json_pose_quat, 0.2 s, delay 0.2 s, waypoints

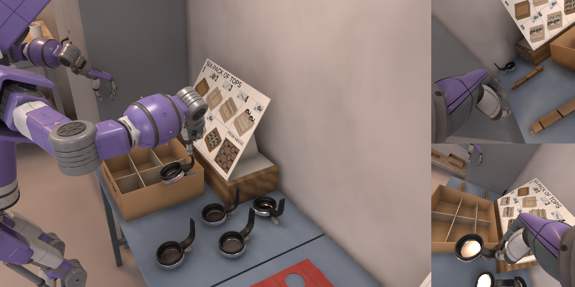R 402 -452 250, -1 -1 -100, 71 70 -1, 7, tips 15 29 124, 16 60 125, 6 44 66, -10 41 58. L 464 159 189, 2 -2 -100, -96 29 -3, 22, tips 15 -29 125, 21 -65 125, 4 -66 125, -12 -66 122. Base. Camera -193 -1174 859, 59 61 -54, 72 -69 0
{"right": {"position": [0.402, -0.452, 0.250], "rotation": [0.001, -0.386, -0.923, 0.007], "gripper": 0.007, "thumb": [0.015, 0.029, 0.124], "index": [0.016, 0.060, 0.125], "middle": [0.006, 0.044, 0.066], "ring": [-0.010, 0.041, 0.058]}, "left": {"position": [0.464, 0.159, 0.189], "rotation": [0.002, -0.594, 0.805, -0.016], "gripper": 0.022, "thumb": [0.015, -0.029, 0.125], "index": [0.021, -0.065, 0.125], "middle": [0.004, -0.066, 0.125], "ring": [-0.012, -0.066, 0.122]}, "base": [0.000, 0.000, 0.000]}

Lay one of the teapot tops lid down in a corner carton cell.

{"right": {"position": [0.429, -0.381, 0.250], "rotation": [0.002, -0.540, -0.841, 0.001], "gripper": 0.000, "thumb": [0.017, 0.048, 0.118], "index": [0.019, 0.042, 0.118], "middle": [0.006, 0.045, 0.063], "ring": [-0.010, 0.043, 0.056]}, "left": {"position": [0.463, 0.159, 0.189], "thumb": [0.016, -0.028, 0.125], "ring": [-0.013, -0.065, 0.122]}}
